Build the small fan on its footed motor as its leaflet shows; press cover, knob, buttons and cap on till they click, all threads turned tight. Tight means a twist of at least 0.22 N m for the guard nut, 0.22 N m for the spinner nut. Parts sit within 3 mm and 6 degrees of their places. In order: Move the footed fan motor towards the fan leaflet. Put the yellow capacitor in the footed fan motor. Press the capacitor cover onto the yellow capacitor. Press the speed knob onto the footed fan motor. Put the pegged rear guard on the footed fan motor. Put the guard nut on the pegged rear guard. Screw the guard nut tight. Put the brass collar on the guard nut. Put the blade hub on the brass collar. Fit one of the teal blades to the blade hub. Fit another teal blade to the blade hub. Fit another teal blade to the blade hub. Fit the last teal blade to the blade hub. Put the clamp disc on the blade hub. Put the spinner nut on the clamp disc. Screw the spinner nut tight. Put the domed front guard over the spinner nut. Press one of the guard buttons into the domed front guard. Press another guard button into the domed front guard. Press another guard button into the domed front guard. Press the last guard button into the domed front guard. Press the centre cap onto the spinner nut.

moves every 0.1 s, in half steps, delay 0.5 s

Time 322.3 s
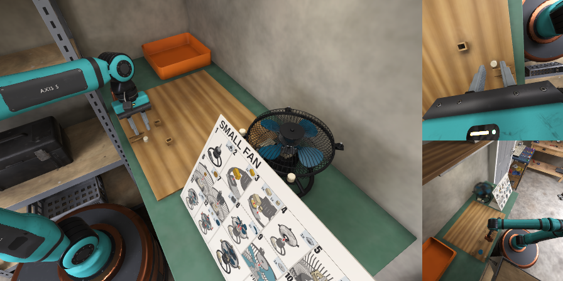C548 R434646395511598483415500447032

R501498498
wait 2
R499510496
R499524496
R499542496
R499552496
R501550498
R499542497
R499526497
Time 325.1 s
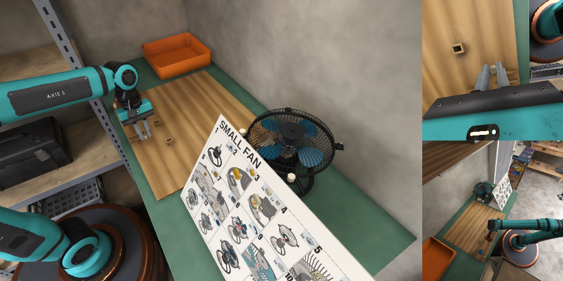C548 R436651394511598483416500447017

R648432471499486497500
R648432471499484497500
R648432471499484497500
R648432471499484497500
R648432471499486497500
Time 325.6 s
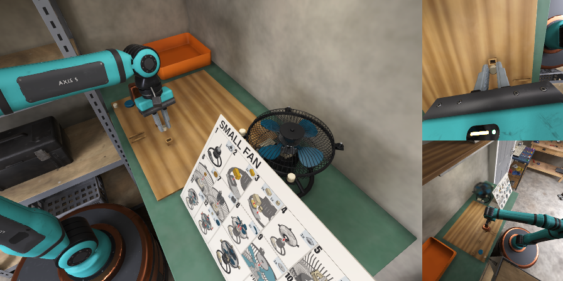C548 R459638390512598484420500440017

R648432471498486499500
R646432471498486499500
R646432471498484499500
R648432471501484498500
R647432473501484498500
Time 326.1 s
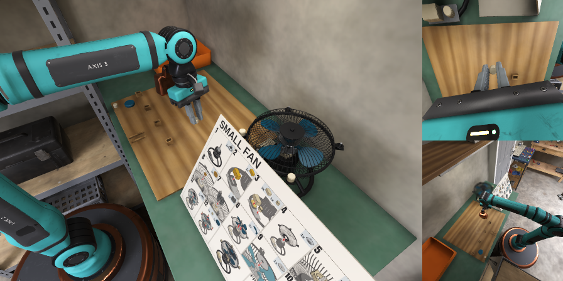C548 R488625385514598486427500432017

R648434471501484498500
R648440469499484497500
R651448462499484497500
R651462456499484497500
R649476447499484497500
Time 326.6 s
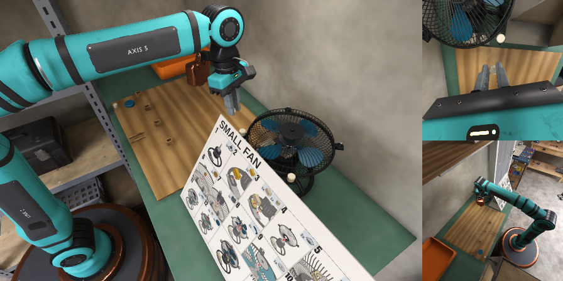C548 R516612379515598487434500424017

R646496437499484497500
R642512430499486497500
R639526425499484497500
R632536422499486497500
R615540429498486499500
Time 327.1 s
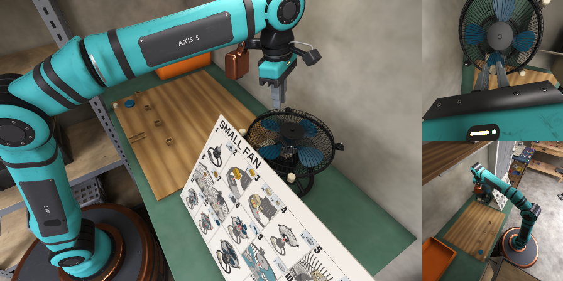C548 R546602372516598489443500418017

R592542441498490499500
R560542462
R532540479
R511532491501498498500
R501524498
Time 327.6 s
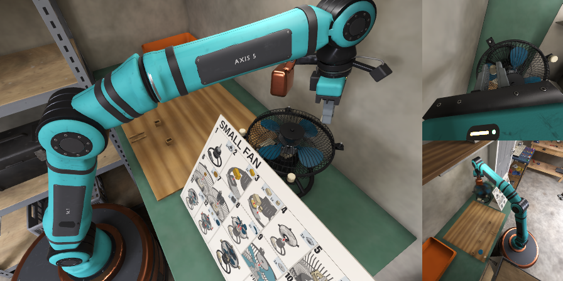C548 R573605358518598491452500412017

R498514499
R497506501
hold
R497498501
hold
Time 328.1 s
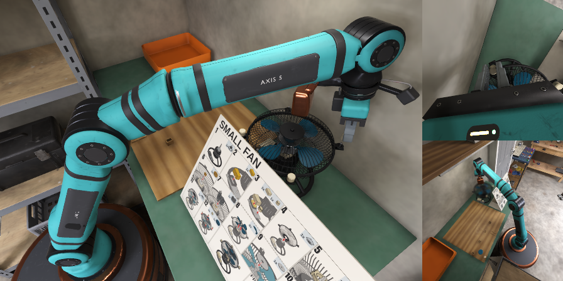C548 R584613352519598491455500411017

hold
hold
hold
R495496503
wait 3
R497496501
hold
hold
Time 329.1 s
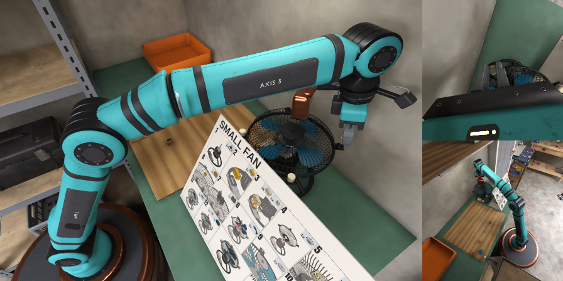C548 R584615352519598491456500410017

hold
R497498501
R497500503
R497506503
R497510501
R497512501
R498512499
R496508501
R496506501
R496506501
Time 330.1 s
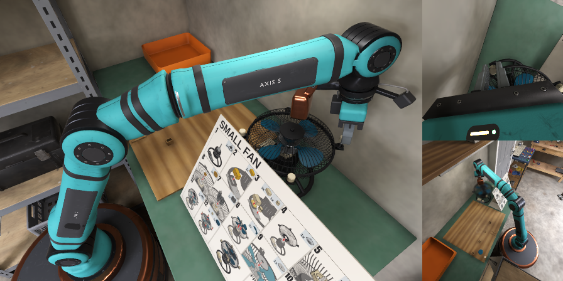C548 R584615352519598491456500410017

R497504501
R497504501
hold
hold
hold
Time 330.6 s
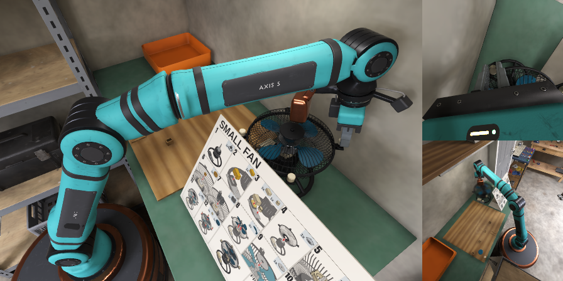C548 R584618352519598491456500410017

hold
R497502501
R497506501
R497508501
R498510499
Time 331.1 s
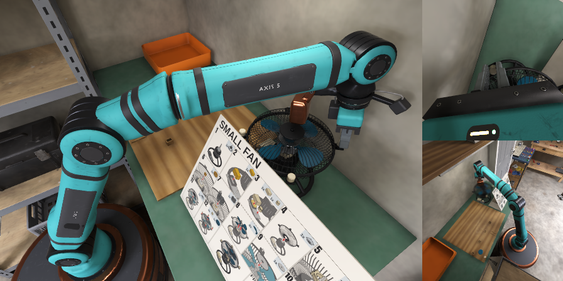C548 R584619352519598491456500410017

hold
hold
hold
R497506501
R497502501
R496496501
